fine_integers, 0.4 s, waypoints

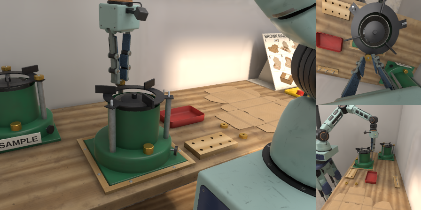R 522 106 202, 1 1 -100, -50 86 0, 26. Base. Camera -112 361 398, 79 -48 -39, -50 -87 5
52209,10648,20165,-8139,30212,28,2564,0,0,0

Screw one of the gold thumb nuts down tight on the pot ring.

52237,10440,20340,-15747,27119,-14,3439,17,-3,-1
